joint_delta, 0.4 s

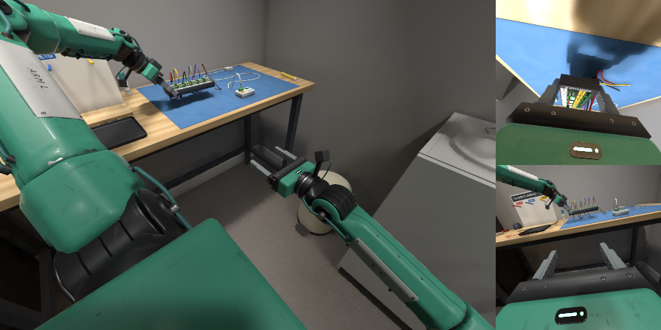R joints 58 -4 -76 96 -122 15 0, 422 362 860, -1 100 2, 100 1 -1, 84. L joints 17 123 -55 69 -12 55 -66, 376 868 915, 60 -3 -80, 4 100 -1, 70. Torso joints 412. Camera 107 68 1211, 48 57 -66, 77 -64 0

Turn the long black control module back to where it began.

R499500500501499500500500 L523540458644503371539490
